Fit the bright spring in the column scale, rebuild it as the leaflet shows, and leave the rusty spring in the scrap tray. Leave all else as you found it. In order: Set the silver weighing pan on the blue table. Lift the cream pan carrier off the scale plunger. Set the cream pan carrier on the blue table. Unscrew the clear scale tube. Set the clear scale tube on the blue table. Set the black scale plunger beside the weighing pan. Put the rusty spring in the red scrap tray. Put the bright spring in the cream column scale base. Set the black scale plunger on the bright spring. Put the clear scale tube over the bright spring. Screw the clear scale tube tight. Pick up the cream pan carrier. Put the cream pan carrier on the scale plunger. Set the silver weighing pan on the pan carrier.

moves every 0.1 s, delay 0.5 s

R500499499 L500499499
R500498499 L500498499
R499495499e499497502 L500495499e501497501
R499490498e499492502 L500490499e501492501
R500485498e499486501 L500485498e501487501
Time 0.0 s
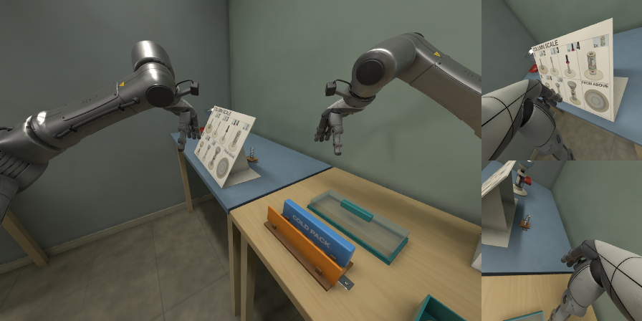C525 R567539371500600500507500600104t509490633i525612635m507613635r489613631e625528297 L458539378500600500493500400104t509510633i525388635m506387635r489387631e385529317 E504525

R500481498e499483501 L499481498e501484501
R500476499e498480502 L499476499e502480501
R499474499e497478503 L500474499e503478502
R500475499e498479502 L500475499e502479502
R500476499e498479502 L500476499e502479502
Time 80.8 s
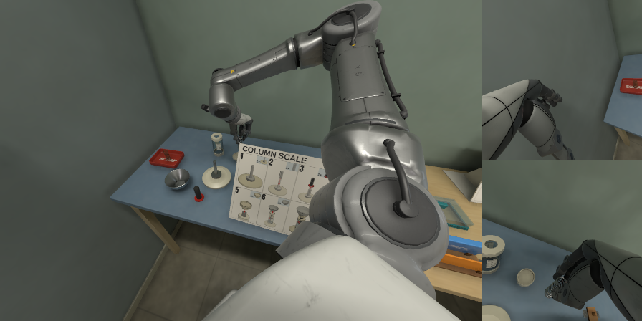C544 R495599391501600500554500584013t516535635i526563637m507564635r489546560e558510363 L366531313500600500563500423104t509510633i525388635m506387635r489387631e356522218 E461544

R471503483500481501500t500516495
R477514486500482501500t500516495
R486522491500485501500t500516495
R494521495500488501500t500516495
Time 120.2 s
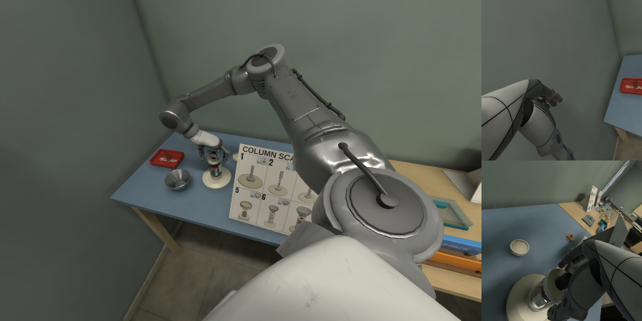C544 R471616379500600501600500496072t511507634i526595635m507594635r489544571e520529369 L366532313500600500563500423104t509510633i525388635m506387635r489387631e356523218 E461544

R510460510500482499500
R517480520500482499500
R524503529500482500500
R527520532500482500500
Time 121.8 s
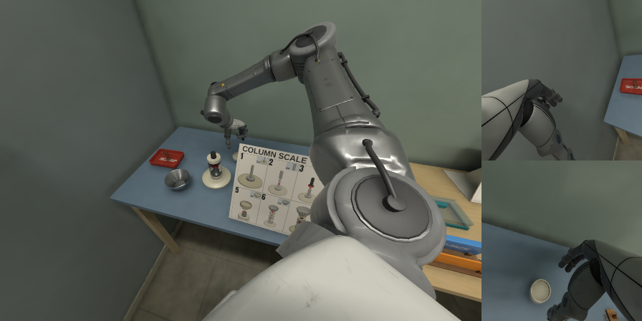C544 R494619410500600500565500576074t511506634i526596635m507596635r489544571e547521368 L366531313500600500563500423104t509510633i525388635m506387635r489387631e356522218 E461544

hold
hold
R501499499500500500500
hold
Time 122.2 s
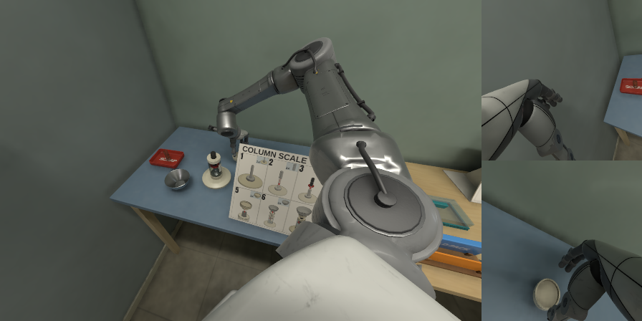C544 R497633412500600500549500587074t511506634i526596635m507596635r489544571e548528369 L366532313500600500563500423104t509510633i525388635m506387635r489387631e356522218 E461544

hold
R499506498
R498514496i500498500m500498500
R499517496t501503500i500495500m500495500
R500515498m500495500
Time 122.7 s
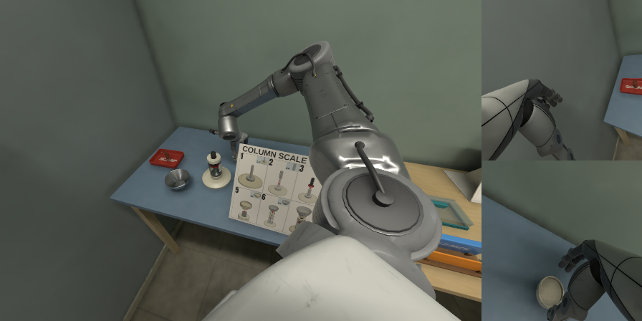C544 R497635412500600500548500588074t511506634i526596635m507596635r489544571e549528370 L366532313500600500563500423104t509510633i525388635m506387635r489387631e356522218 E461544

R500509499i500495500m500495500
R501503499500500500500t501503500i500495500m500495500
Rt501503500i500495500m500495500
Rt501504500i500495500m500495500
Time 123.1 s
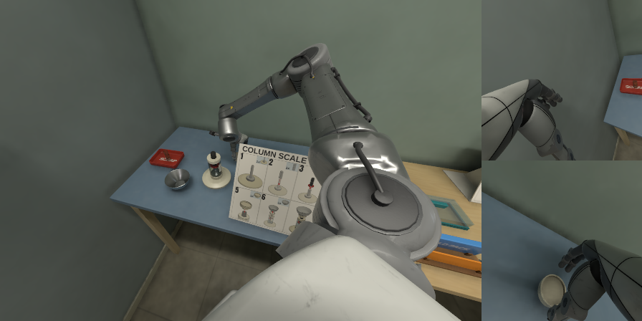C544 R496639412500600500548500588073t511506634i526595635m507595635r489544571e547531370 L366532313500600500563500423104t509510633i525388635m506387635r489387631e356522218 E461544

Rt501504500i500495500m500495500
Rt501504500i500495500m500495500
Rt500499500i500499500m500495500
Rt500505499i499498499m500498499
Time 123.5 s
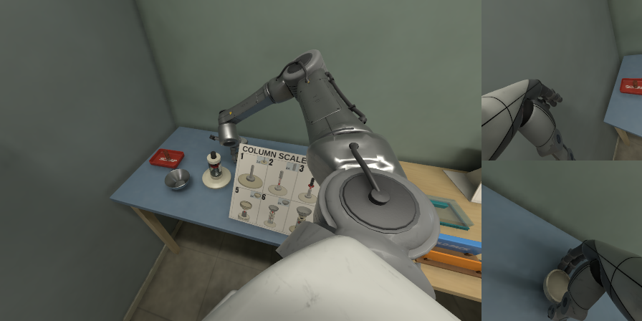C544 R496642411500600500548500588062t512510634i526588635m507588636r489544571e546533371 L366532313500600500563500423104t509510633i525388635m506387635r489387631e356522218 E461544

Rt501518498i499493499m500494498r500500498
Rt502529495i499487498m500489496r500500497
Rt502530494i499486497m500487496r500500497
Rt502530494i498483497m500485496r500500497
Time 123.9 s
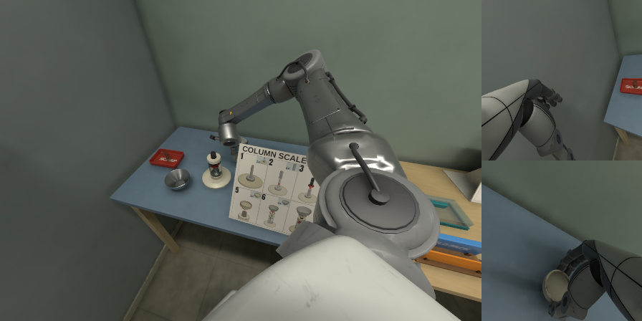C544 R496642412500600500548500588055t512512634i526583636m507582636r489544571e546533371 L366532313500600500563500423104t509510633i525388635m506387635r489387631e356522218 E461544

R500497499t502529494r500500497
R500487499500497500500t502530494r500500497
R500474499500493500500t502530494r500501497
R500459498500488500500t502530494i498485497r500501497
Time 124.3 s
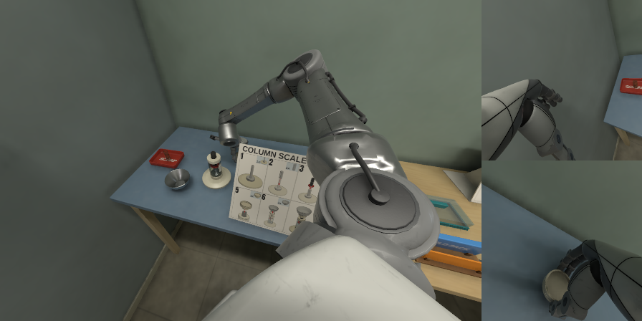C544 R496642411500600500548500588051t513515634i526582635m507582635r489544568e546533371 L366532313500600500563500423104t509510633i525388635m506387635r489387631e356522218 E461544

R498450496500484500500t502531494r500501497
R494447490500482500500t502531494e523469489
R489448484500481500500t502531494r500501498e520470488
R482453477500481500500t502531494
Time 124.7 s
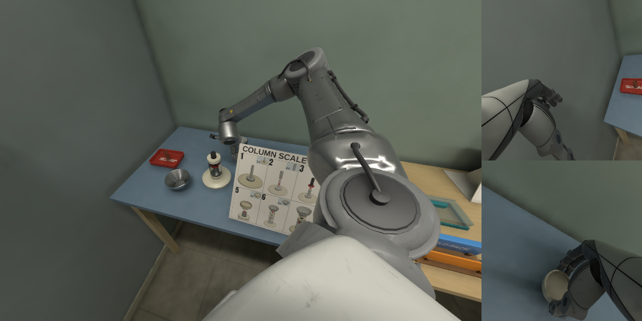C544 R496637411500600500544500590051t513515634i526581635m507581635r489544564e549530370 L366532313500600500563500423104t509510633i525388635m506387635r489387631e356522218 E461544

R478459471500481500500t502530494r500501499
R474464466500481500500t502530494
R473467464499481499500t502531494
R472468463499481499500t502531494
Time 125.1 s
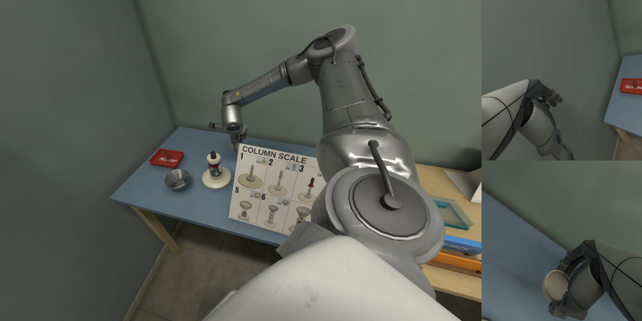C544 R494617408500600501520500598051t513515634i526582635m507581635r489545561e559517365 L366532313500600500563500423104t509510633i525388635m506387635r489387631e356523218 E461544

R472470463499481500500t502531494
R473480464499481501500t502530494i499485497e491488497
R475492467499482500500t502530494e487494501
R484507478500485500500t502530494e489502504
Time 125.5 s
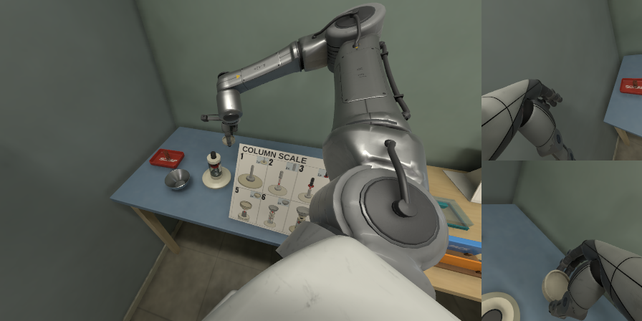C544 R484602396500600501493499600051t513515634i526582635m507581635r489546560e563510362 L366532313500600500563500423104t509510633i525388635m506387635r489387631e356523218 E461544

R493517489500490500500t502531494e493508505
R499514497499495501500t502531494e496506503
R501506499t502530494e498504502
Rt502530494
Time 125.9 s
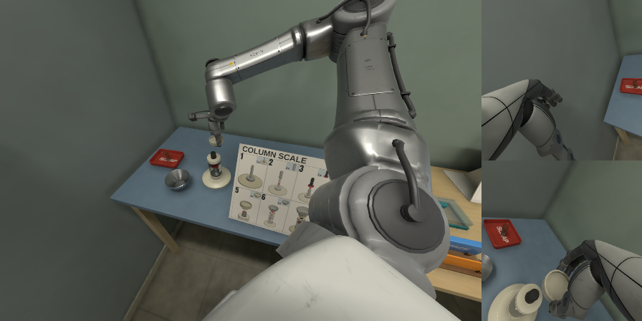C544 R472593382500600501467500594051t513515634i526581635m507581635r489546560e560505361 L366532313500600500563500423104t509510633i525388635m506387635r489387631e356523218 E461544

Rt502530494
Rt502531494
Rt502531494
R500500500t504543488i497478495m499480494
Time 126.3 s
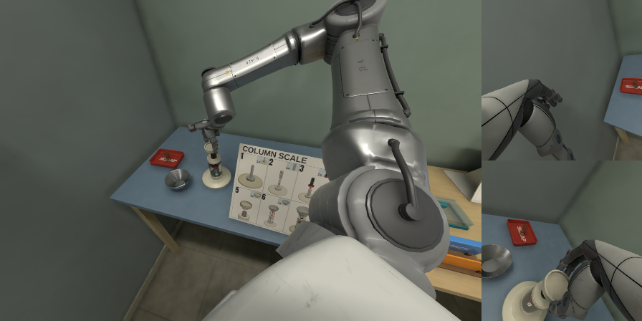C544 R470598379500600500458500591051t513515634i527581635m507581635r489546560e559507361 L366532313500600500563500423104t509510633i525388635m506387635r489387631e356523218 E461544

R500503502t505549484i497475494m499477492
R500506502t506551482i497473493m499475491
R501508500t506551482m499475491
R501510499t506551482
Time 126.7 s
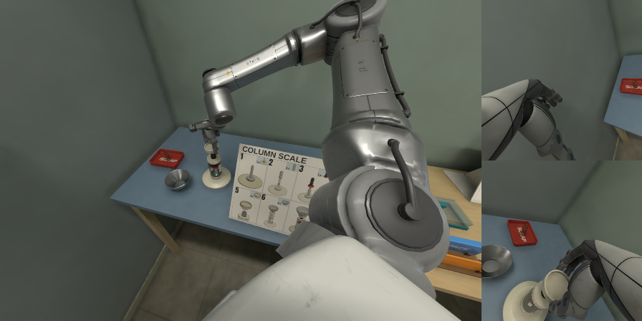C544 R470599379500600500458500591051t513515634i527581635m507581635r489546560e559507362 L366532313500600500563500423104t509510633i525388635m506387635r489387631e356523218 E461544

R501510499t506551482
R500511499t506551482
R500513499t506551482
R501513499t506551481
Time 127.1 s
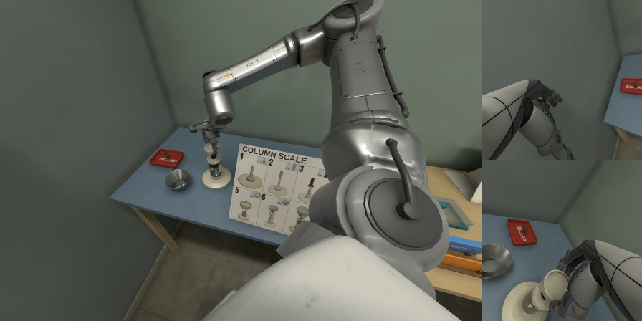C544 R470601380500600500458500591049t513515634i527581635m507581635r489546560e558508362 L366532313500600500563500423104t509510633i525388635m506387635r489387631e356523218 E461544

Rt506551482i495473492
Rt506551482i495473493
Rt506551482
Rt506551482
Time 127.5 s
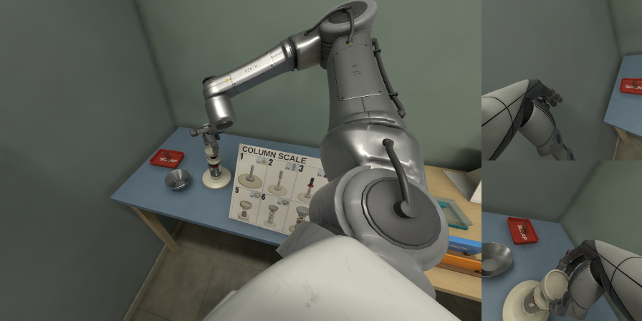C544 R470604380499600500458500591049t513515634i528581635m507581635r489546560e557510364 L366532313500600500563500423104t509510633i525388635m506387635r489387631e356523219 E461544

R501505500t506551482
R502499500t506551482
R502494499t506551482
R501489499t506551482m499474491
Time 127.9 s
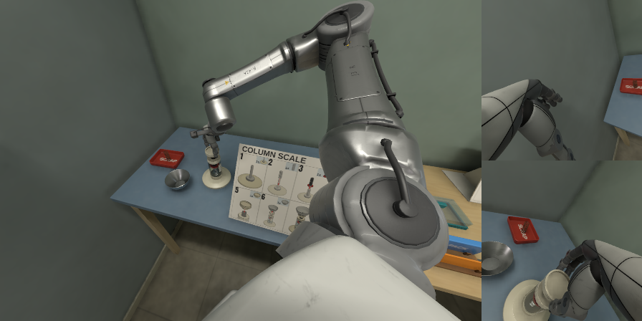C544 R470605380499600500458500591050t513515634i526581635m506581635r489546560e556510364 L366532313500600500563500423104t509510633i525388635m506387635r489387631e356523219 E461544

R501488498t506551482i497473492
Rt506551482
Rt506551482
Rt506551482
R500499500t506551482
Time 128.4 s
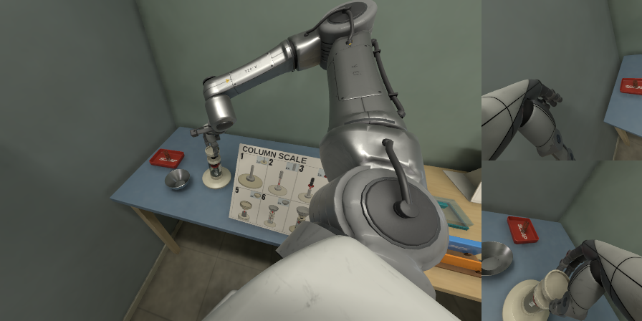C544 R470603380500600500458500591050t513515634i526581636m506581635r489546560e558509362 L366532313500600500563500423104t509510633i525388635m506387635r489387631e356523218 E461544

Rt506551482
Rt506551482
R501500498t506551482
R501503499t506551482
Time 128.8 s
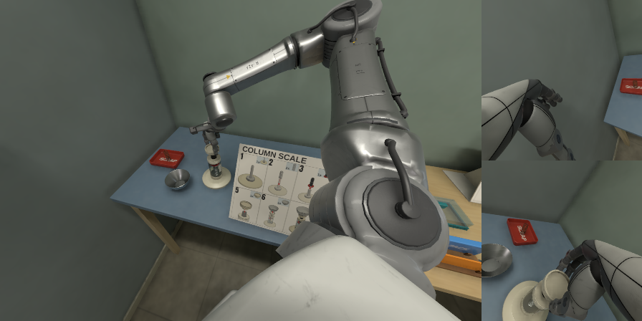C544 R470601380500600500458500591049t513515634i526581636m505581635r489546560e558509363 L366532313500600500563500423104t509510633i525388635m506387635r489387631e356523218 E461544

R500506499t506551482
R500507499t506551482
R500506499t503535491i498482496m501483494
R501504499t500509499i499496499m500496499
Rt500499500i500501500m499500500
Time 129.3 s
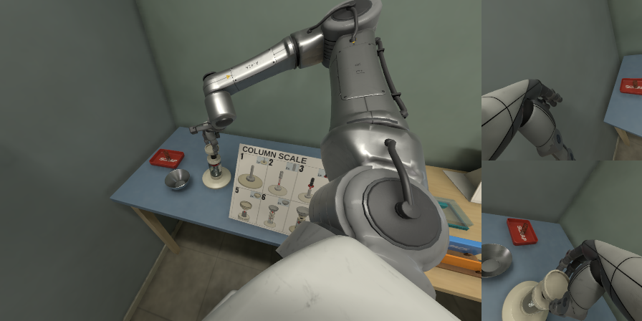C544 R470601380500600500458500591049t513515634i527581636m505581635r489546560e558509363 L366532313500600500563500423104t509510633i525388635m506387635r489387631e356523218 E461544

Rm499500500
Ri500501500m500501500
Rt500501500i500501500
Rt500498500i500504500m500503500
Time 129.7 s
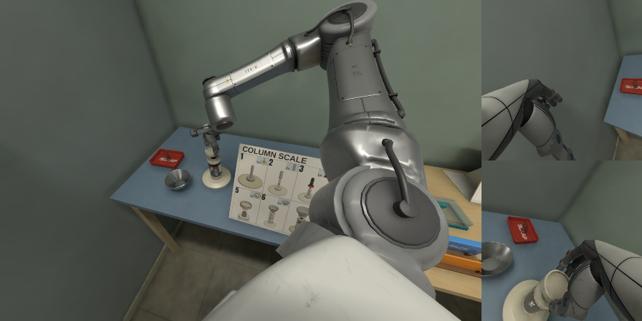C544 R470604380500600500458500591050t513515634i527581636m506581635r489546560e557510363 L366532313500600500563500423104t509510633i525388635m506387635r489387631e356523218 E461544

Rt499496500i499507500m501507500r500498504
Rt499495500i499509500m501510500r500497507
Rt499495500i499509500m501510500r500497507
Ri500507500m501507500r500499506
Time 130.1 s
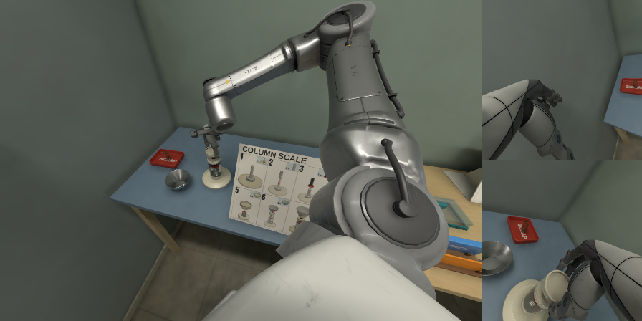C544 R470604380500600500458500591055t512512634i527583636m505583636r489546560e557510363 L366532313500600500563500423104t509510633i525388635m506387635r489387631e356523218 E461544

Ri500503500m501503500r500500504
hold
hold
R500497499t500502500i500499500m500498500r500500501
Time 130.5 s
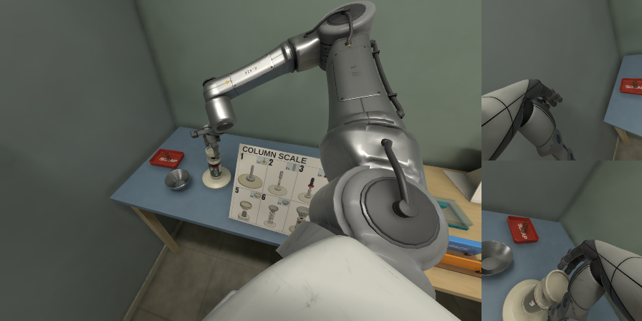C544 R470605380500600500458500591070t511507634i526593636m506593636r489543567e557510363 L366532313500600500563500423104t509510633i525388635m506387635r489387631e356523218 E461544

R500488498502500500500t501505500i500496500m500495500
R497480496504501501500t501508500i500492500m500492500e497491497
R487485487507503503500t502510500i500490500m500490500e480491500
R475497478510505504500t502511500i500490500m500489500e459497506
R467514473511505504500t502510500i500490500m500489500e437508509
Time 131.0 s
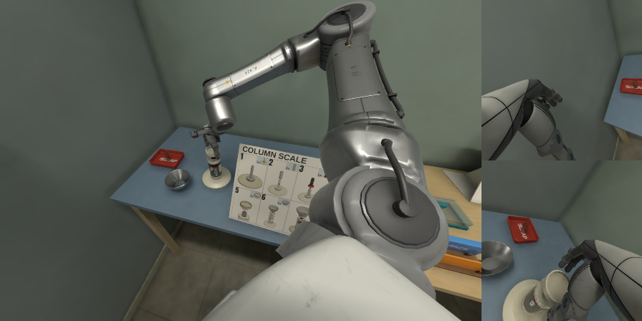C544 R470605380500600500458500591075t511505634i526596636m507596636r489543571e557510363 L366532313500600500563500423104t509510633i525388635m506387635r489387631e356523218 E461544

R464527472512505504500t502509500i500490499m500494499
R464533472512505505500t501507500i500494499m500494499
R465533471513505505500t500502500i500495500m500496500
R466533471513505504500t500502500
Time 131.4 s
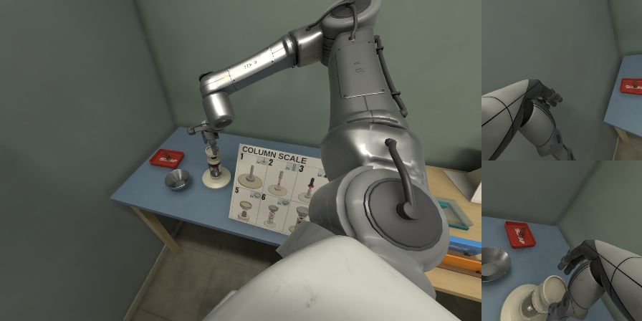C544 R466599377497600507460492592055t513515634i526587636m507586636r489543571e550507363 L366532313500600500563500423104t509510633i525388635m506387635r489387631e355523218 E461544

R466533471513506504500t501509498i499496500m500496499r500501499
R467532472513505504500t500500501i500499500m500499500r500501500e427543480
R469530474512505503500t500502500i500498500m500498500e427532469
R475524479510504502500t499497500i500501500m500501500r500500501e438519466
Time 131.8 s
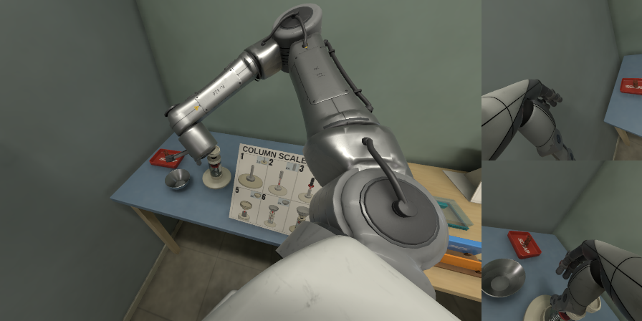C544 R452610367492597523468475592034t515526634i526576635m507576635r489543571e521517366 L366532313500600500563500423104t509510633i525388635m506387635r489387631e356523218 E461544

R482517485507503502500t500499500i500501500m500501500e455512471
R493509492e477506483
R499501497e492500494
R502499500e499501499
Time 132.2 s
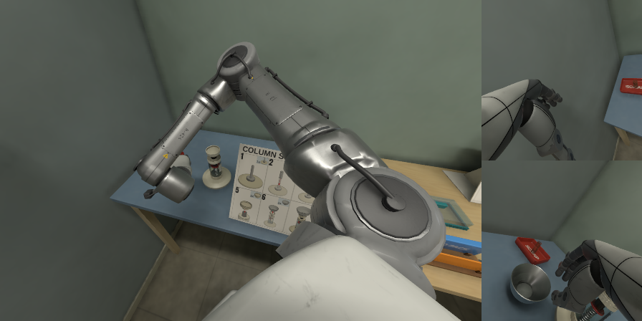C544 R438623357489591541477458588027t515529634i525573635m507573635r489544571e490532358 L366532313500600500563500423104t509510633i525388635m506387635r489387631e356522218 E461544

Re500501500
hold
hold
R501506502t500502500i500499500m500499500e495502496
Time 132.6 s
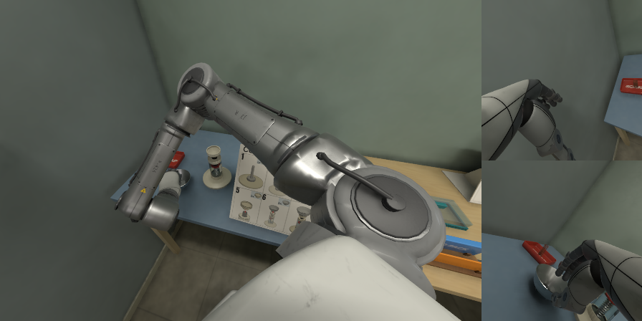C544 R432629352489587549481450585030t515528634i525573635m507573635r489544572e479535350 L366532313500600500563500423104t509510633i525388635m506387635r489387631e357523218 E461544

R501513506t501505500i500496500m500495500e492503493
R500519509501500500500t501505500i500496500e493509495
R500520510t501504500i500495500m500495500e497515499
R500518509t501504500i500495500m500495500e498515500
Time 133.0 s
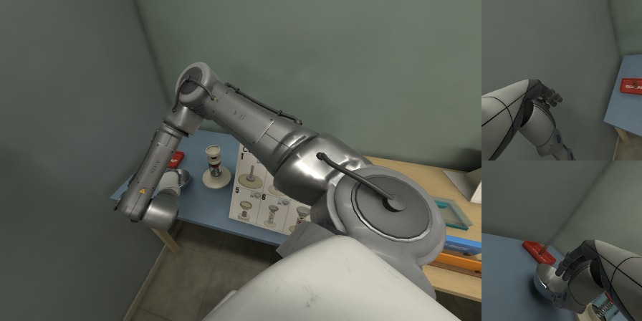C544 R431629352489587549481450585030t515528634i525573635m507573635r489544572e478535350 L366532313500600500563500423104t509510633i525388635m506387635r489387631e356523218 E461544

R501515506t501504500i500495500m500495500
R501508503t501504500i500495500m500495500
Rt501504500i500495500m500495500
Rt501504500i500495500m500495500
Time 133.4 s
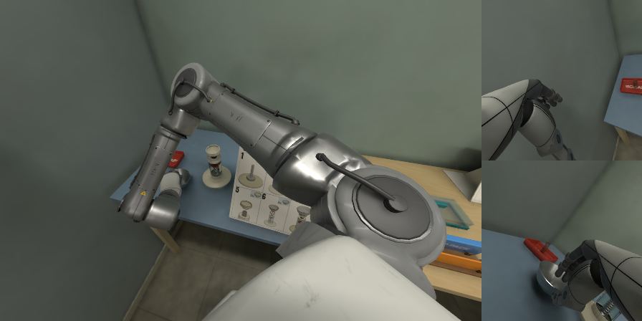C544 R431634355490586549481450584021t516532634i525570635m507569635r489544572e476538348 L366531313500600500563500423104t509510633i525388635m506387635r489387631e356522218 E461544

Rt501504500i500495500m500495500
Rt501504500i500495500m500495500
Rt501504500i500495500
R502499500t502516494i498492497m499493496r500500498
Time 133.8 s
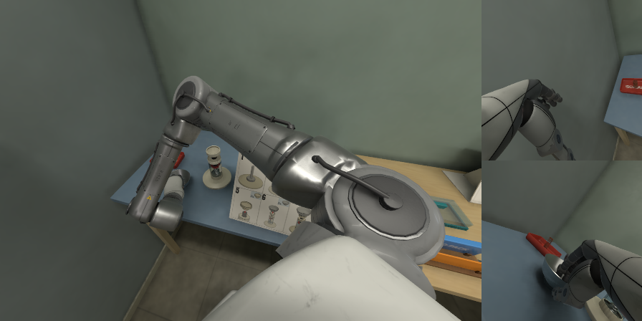C544 R431641357490586549481450584009t516537634i526563635m507563635r489544572e475542348 L366532313500600500563500423104t509510633i525388635m506387635r489387631e356523218 E461544

Rt504533484i496484492m498485491r500500497
Rt506544472i494478487m498479485r500500497
Rt506542474m497479486r500500497
Rt506543474i493477489m496477486r500500497
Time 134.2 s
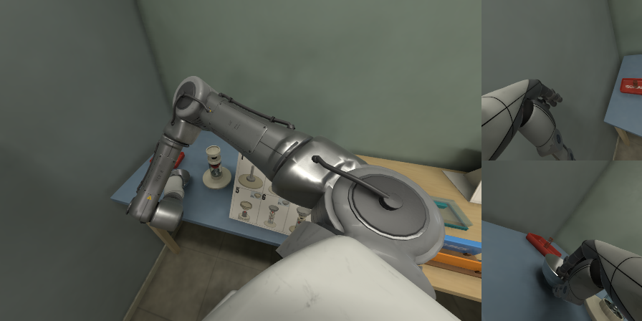C544 R431641357489586549481450584001t517540635i526558636m507557636r489544572e475541348 L366532313500600500563500423104t509510633i525388635m506387635r489387631e356523218 E461544

Rt506542474i494476488r500500497
Rt506542474r500500497
Rt506543474r500501497
R501497500t506543474r500501497
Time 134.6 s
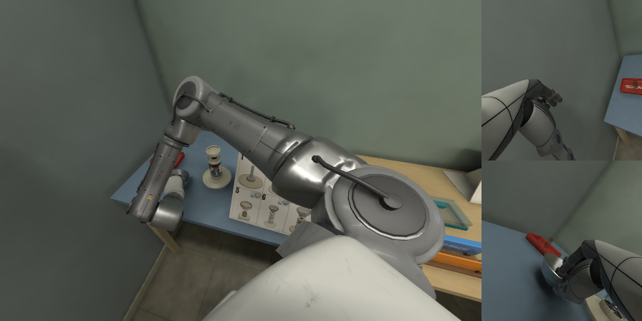C544 R431641357489586549481450584000t517544633i526557635m507557635r489544569e475541348 L366532313500600500563500423104t509510633i525388635m506387635r489387631e356523218 E461544

R501488500t506543474r500501497
R501476500t506543474
R502462499500502501500t506543474i494475487r500501498
R503452499500503501500t506543474
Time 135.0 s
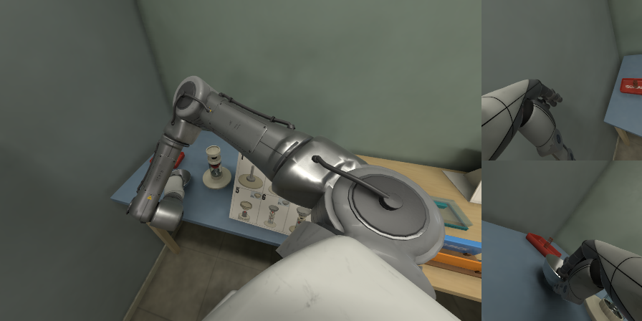C544 R431640357489586549481450584000t517544633i525557636m507556635r489544564e475541348 L366532313500600500563500423104t509510633i525388635m506387635r489387631e356523218 E461544

R508447501500504500500t505543474r500501499
R513447503500504499500t505543474i493476487
R521449505500504500500t505543474
R527452507500504500500t505543474
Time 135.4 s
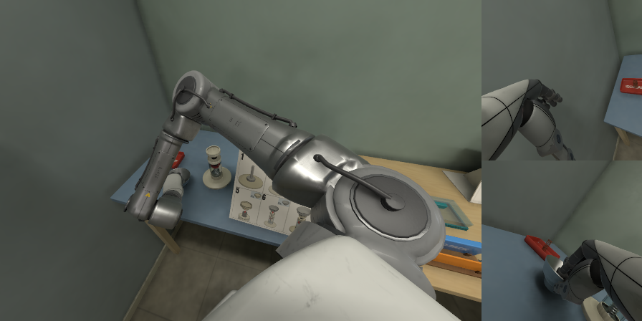C544 R431634357489586549481450584000t517544633i525557636m507556635r489545561e477534349 L366532313500600500563500423104t509510633i525388635m506387635r489387631e356523218 E461544

R534456509500504500500t505543474i493477488
R538459510500505499500t505543474
R540461510500505499500t505543474
R540462510501505500500t505543474
